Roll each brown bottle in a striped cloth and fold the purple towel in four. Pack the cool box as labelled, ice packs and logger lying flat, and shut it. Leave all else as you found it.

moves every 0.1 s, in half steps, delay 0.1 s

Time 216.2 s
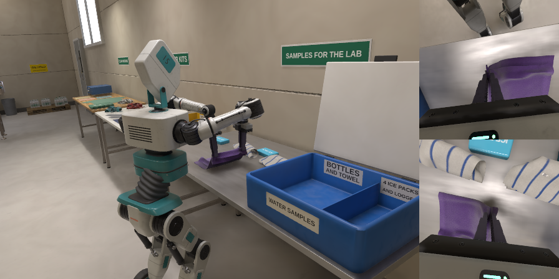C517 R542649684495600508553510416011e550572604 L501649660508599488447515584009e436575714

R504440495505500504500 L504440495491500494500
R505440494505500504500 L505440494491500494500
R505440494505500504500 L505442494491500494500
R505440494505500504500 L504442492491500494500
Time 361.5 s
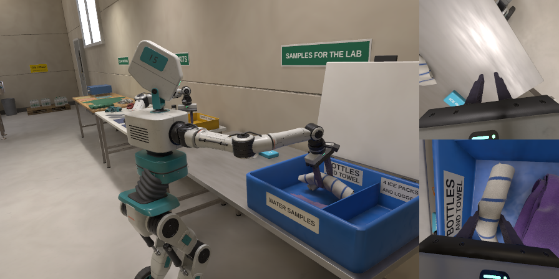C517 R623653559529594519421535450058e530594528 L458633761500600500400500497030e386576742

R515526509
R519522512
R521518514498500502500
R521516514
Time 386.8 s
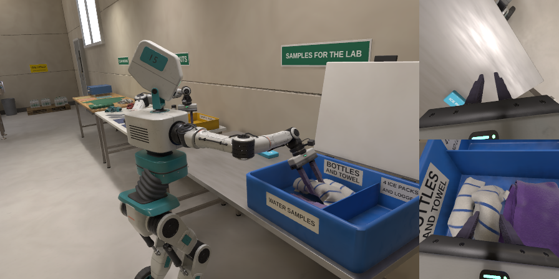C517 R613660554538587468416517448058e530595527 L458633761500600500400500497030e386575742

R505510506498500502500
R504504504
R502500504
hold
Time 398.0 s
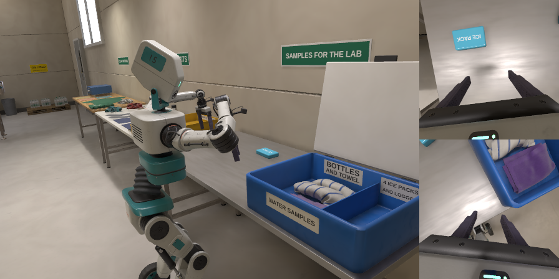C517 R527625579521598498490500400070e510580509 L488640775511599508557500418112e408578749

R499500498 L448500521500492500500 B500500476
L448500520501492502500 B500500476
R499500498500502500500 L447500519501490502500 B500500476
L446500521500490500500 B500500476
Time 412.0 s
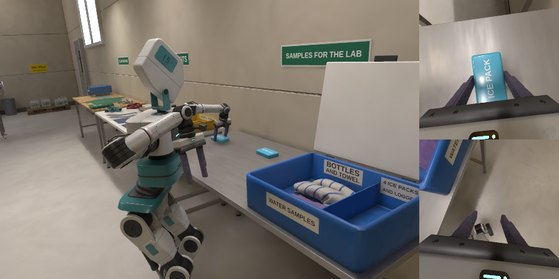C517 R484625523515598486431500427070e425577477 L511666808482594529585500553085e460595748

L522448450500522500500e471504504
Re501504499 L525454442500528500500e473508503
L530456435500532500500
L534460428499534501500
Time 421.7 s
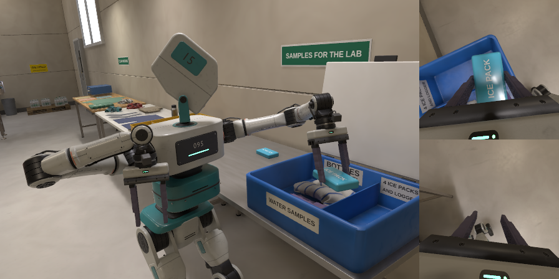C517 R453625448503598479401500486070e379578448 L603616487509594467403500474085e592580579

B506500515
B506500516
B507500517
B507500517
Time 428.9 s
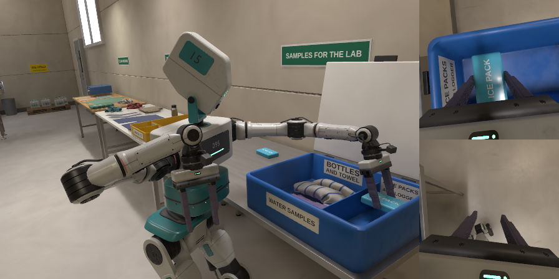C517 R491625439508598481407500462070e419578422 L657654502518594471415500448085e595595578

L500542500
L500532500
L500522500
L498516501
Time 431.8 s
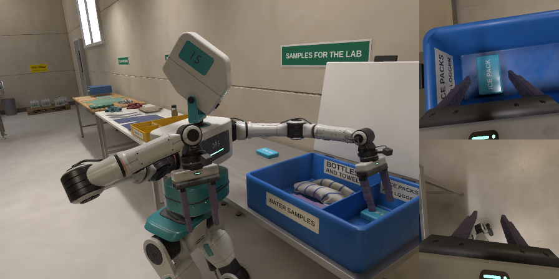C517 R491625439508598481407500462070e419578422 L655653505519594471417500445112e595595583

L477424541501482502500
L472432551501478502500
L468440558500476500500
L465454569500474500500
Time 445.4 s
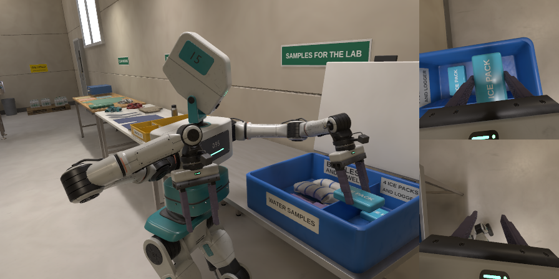C517 R491625439508598481407500462070e419578422 L622634481519594472415501447085e593594570

L499500498
hold
hold
L498528499
L495558497
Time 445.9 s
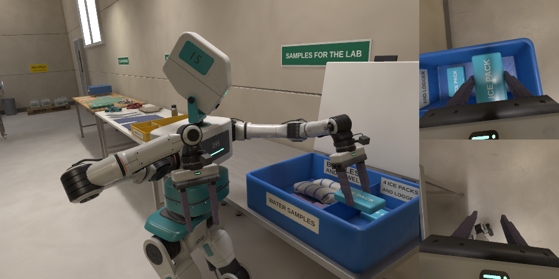C517 R491625439508598481407500462070e419578422 L622635481518594471415501447085e593595569

L494572495
L494568495
L495566497
L495562497
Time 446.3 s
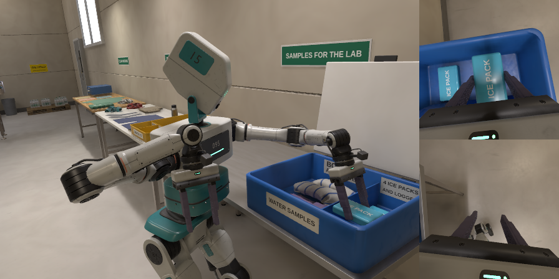C517 R491625439508598481407500462070e419578422 L621649480518594471415501447085e593602571

L497552497
L498544499
L498536499
L500528500
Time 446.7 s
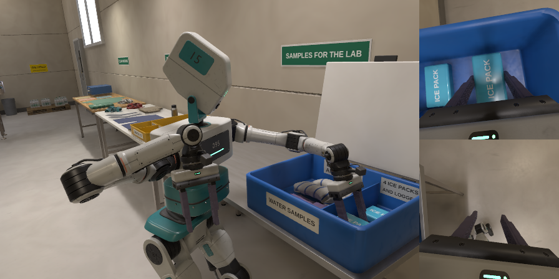C517 R491625439508598481407500462070e419578422 L620661479518594471415500447085e592608571

L500520500
L498512501
L498506501
L500502500
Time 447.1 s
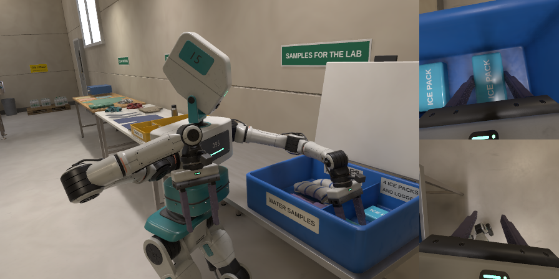C517 R491625439508598481407500462070e419578422 L620667479518594471415500447085e592610571

L500500500
hold
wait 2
L500500500500500500525
hold
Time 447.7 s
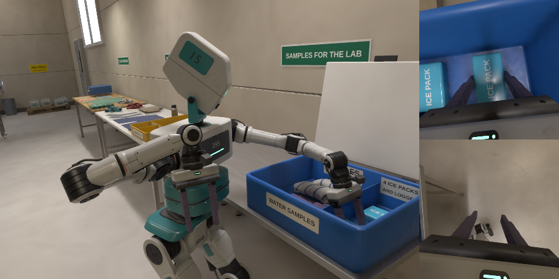C517 R491625439508598481407500462070e419578422 L620667479518594471415500447085e592610571

hold
hold
hold
hold
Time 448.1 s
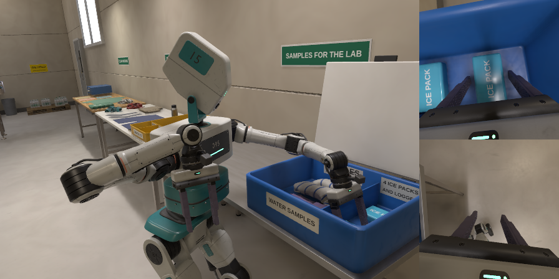C517 R491625439508598481407500462070e419578422 L620667479518594471415500447110e592610571

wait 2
L499486502
L497468505
L497448509
L496434516500498500500
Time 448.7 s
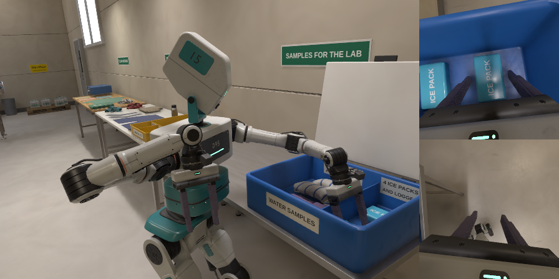C517 R491625439508598481407500462070e419578422 L620663480518594471415500447110e592609572

L496424522500496500500
L496422528501494502500
L497422539501492502500
L498422547500490500500
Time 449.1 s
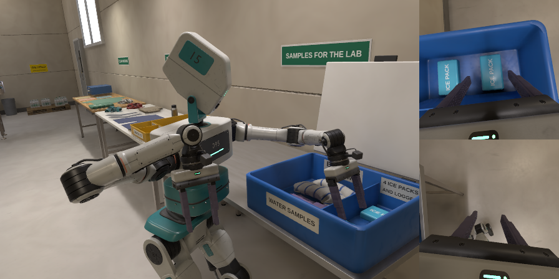C517 R491625439508598481407500462070e419578422 L619646485519594472417500444110e594602575

L497428557500486500500
L495436566501484502500
L496452576501482502500
L497466587502478499500
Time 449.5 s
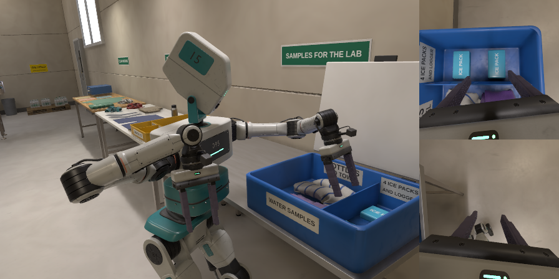C517 R491625439508598481407500462070e419578422 L618631498522594473424500436110e595596584

L496478595502476499500
L495486600501474502500
L496494604501472502500
L495496606501472502500
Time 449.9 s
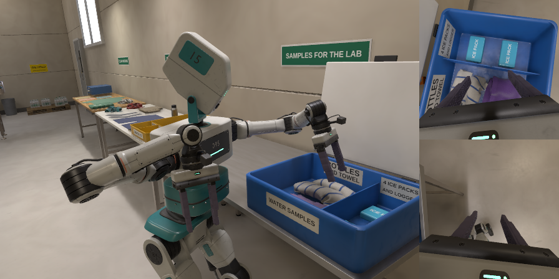C517 R491625439508598481407500462070e419578422 L618626520527594478437500422110e595595600

L493496607502472501500
L495496606502472501500
L495496606501472502500
L495496606501472502500
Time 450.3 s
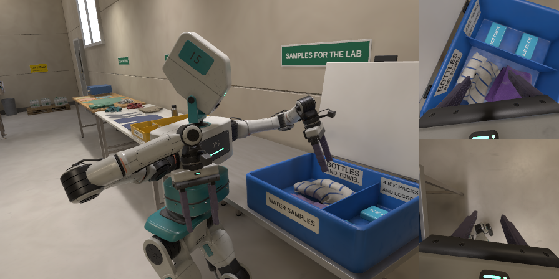C517 R491625439508598481407500462070e419578422 L617625543531594484455500411110e590595619

L493496607502472501500
L491496605502472499500
L488498604500472500500
L486500605501472502500
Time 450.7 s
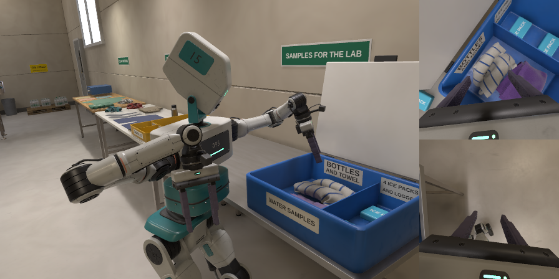C517 R491625439508598481407500462070e419578422 L615624566534594491475500403110e580594637

L482502604502472501500
L475502602502472501500
L470504601500472500500
L468506602500470500500e410494555
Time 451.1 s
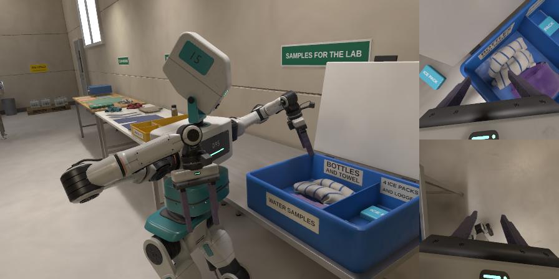C517 R491625439508598481407500462070e419578422 L610625589534594499496500400110e564592652

L467506602501470502500
L468506600501470502500
L468508600502472501500
L470510599502472501500e397484525
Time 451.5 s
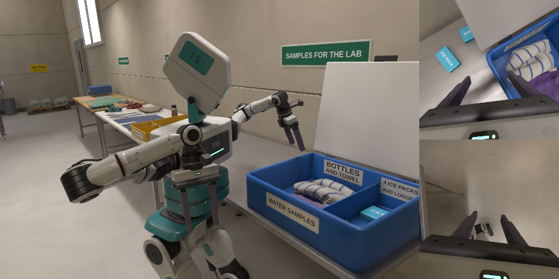C517 R491625439508598481407500462070e419578422 L603626611534594506519500402110e543590664

L477514597500472500500
L488518591500472500500
L503528585500476500500
L516538581502478499500
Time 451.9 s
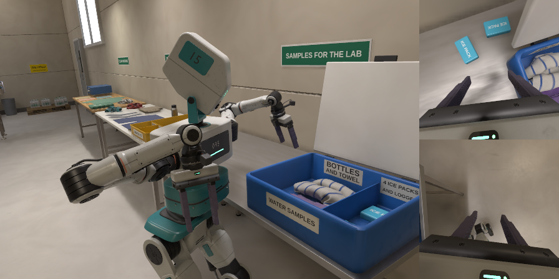C517 R491625439508598481407500462070e419578422 L600630632532594513539499408110e523588667

L530546577502480499500
L541552571502480499500e508500500
L548556569502482499500e519504500
L553560565500482500500e531504499
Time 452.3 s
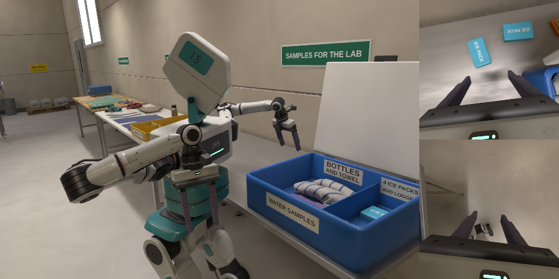C517 R491625439508598481407500462070e419578422 L607640648529594518552500415110e519588668

L555562563500482500500e537506499
L554558561502484499500e541508498
L545548551501488498500
L535538538501490498500
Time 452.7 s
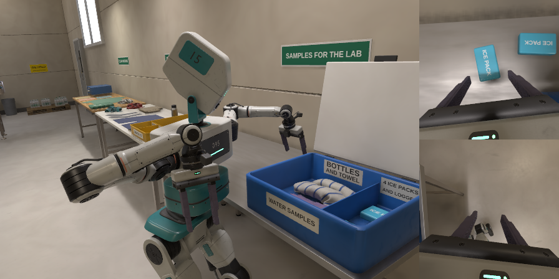C517 R491625439508598481407500462070e419577422 L618654662526594521563500422110e527589667

L524522524501494498500
L514512512502496499500
hold
hold
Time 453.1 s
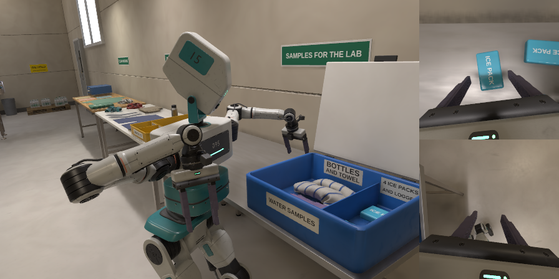C517 R491625439508598481407500462070e419578422 L622658667525594523566500425110e531589667

L500500500
hold
L500502500
L502510501
L508522506
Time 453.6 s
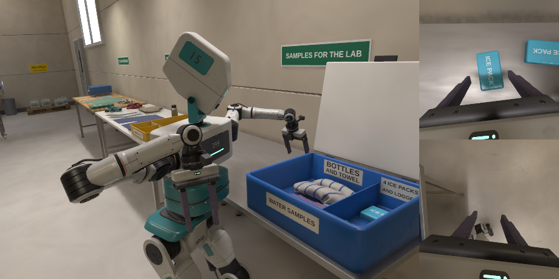C517 R491625439508598481407500462070e419578422 L622658667526594523566500425110e532589666

L513534509
L514542510500498500500
L514542510
L511538509
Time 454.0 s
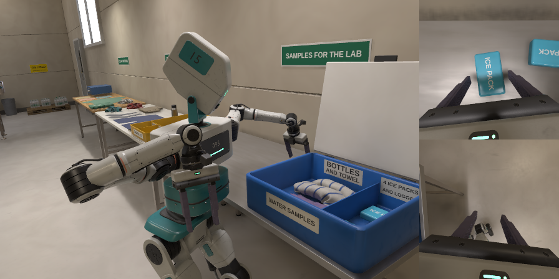C517 R491625439508598481407500462070e419578422 L625666669525594523567501426110e534590666

L509530508
L506520505e508510500
Re502502499 L504512501
L502508501e504502499
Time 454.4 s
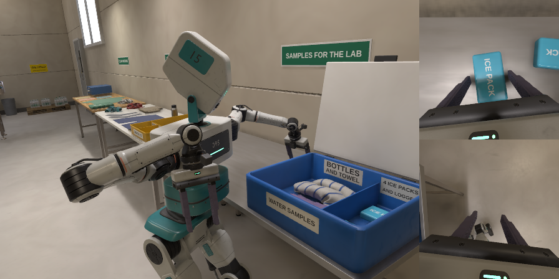C517 R491625439508598481407500462070e419577422 L627672670525594523567500426110e537591665

hold
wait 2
L500500500500500500492
hold
hold
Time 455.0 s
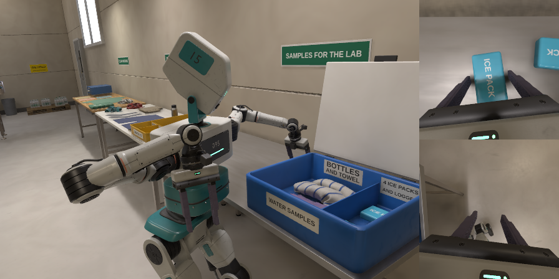C517 R491625439508598481407500462070e419578422 L627673671525594523567500425110e538591665

hold
L500500500500500500492
hold
L500500500500500500492
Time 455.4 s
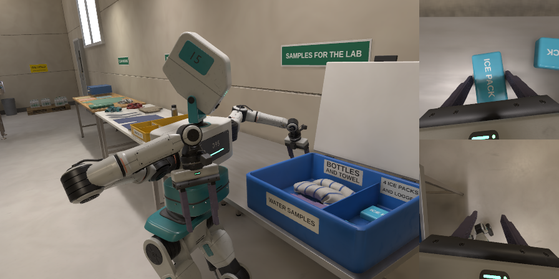C517 R491625439508598481407500462070e419578422 L627673671525594523567500425097e538591665

hold
L500500500500500500492
hold
L500500500500500500492
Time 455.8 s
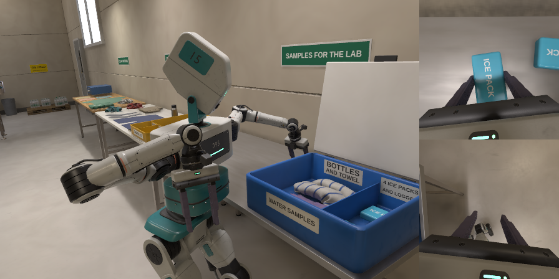C517 R491625439508598481407500462070e419578422 L627673671525594523567500425085e538591665

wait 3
L497486497500502500500
L492470494
L485452492500504500500
L479438487500506500500
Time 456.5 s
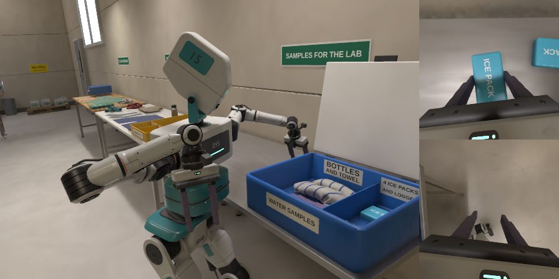C517 R491625439508598481407500462070e419578422 L626669670526594523566500425085e536591666

L471432480500510500500
L465434473500512500500e460500506
L458434467500514500500
L452434460498516501500
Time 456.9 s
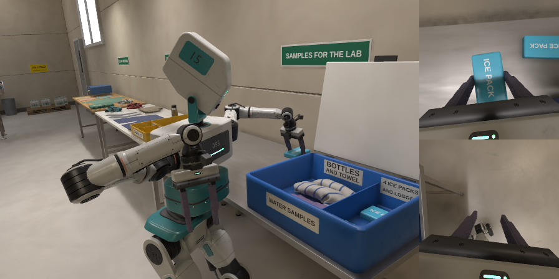C517 R491625439508598481407500462070e419578422 L619655665527594521560500420085e528589667

L447434458498518501500
L446434454500520500500
L447436451500520500500
L452440446500520500500e468502499
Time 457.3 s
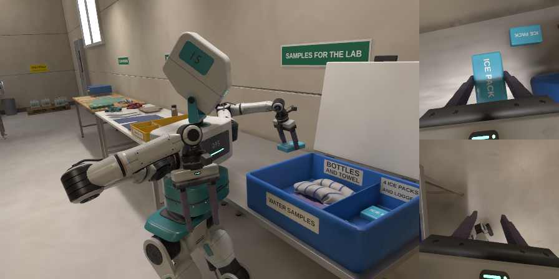C517 R491625439508598481407500462070e419578422 L607640656530594517548500412085e517588668

L460448439498522501500e481504500
L470454430498524501500e500504500
L481464418501526502500
L491472409500528500500
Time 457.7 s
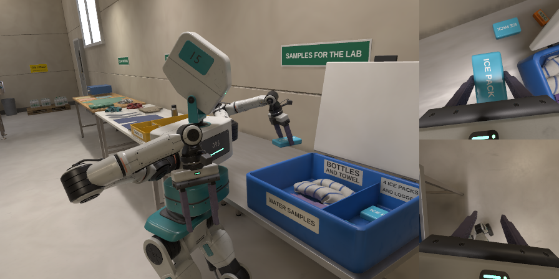C517 R491625439508598481407500462070e419578422 L599629642533594511532500405085e513588667

L496478405498528501500
L499480402498528501500
L505482400498528501500e574504496
L507484401500528500500
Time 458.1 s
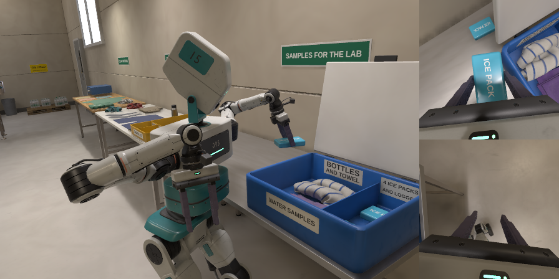C517 R491625439508598481407500462070e419578422 L598625621534594504511501401085e522586667

L519486404500528500500
L528492408498526501500
L535496410498526501500
L539496410499528498500
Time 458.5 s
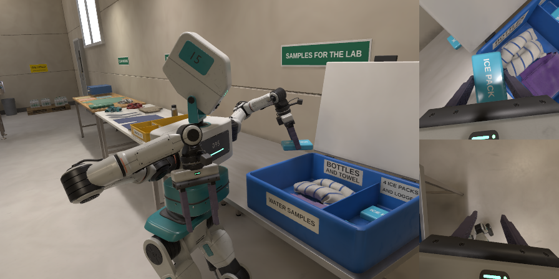C517 R491625439508598481407500462070e419578422 L603623600533594497491500400085e543587663

L543498409499528498500
L544498411499526498500
L544498411498526499500
L544498411498526501500
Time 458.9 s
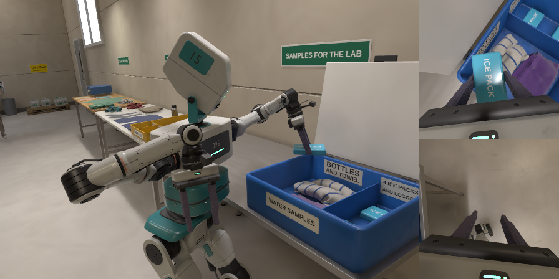C517 R491625439508598481407500462070e419578422 L612623581532594490471500404085e565591652

L544498411499526498500e573520430
L544498413499526498500e560512431
L547498414499526498500
L549500414499524498500
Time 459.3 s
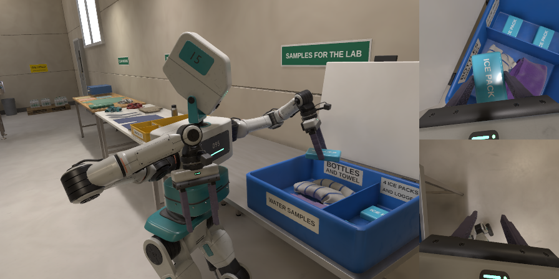C517 R491625439508598481407500462070e419578422 L622623561529594484452500412085e580596636

L549502414499522498500
L549502416499522498500
L550500418498522499500
L553500419498522499500
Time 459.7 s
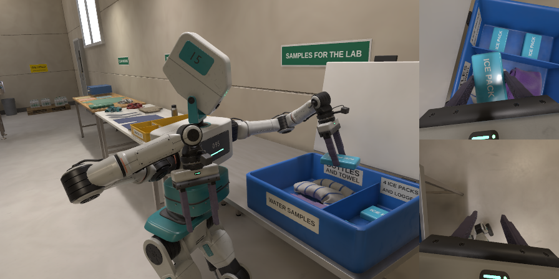C517 R491625439508598481407500462070e419578422 L632624542526594479437500422085e590598619

L553500419499522496500
L552502417499522496500
L552502417499522498500
L553502419499520498500
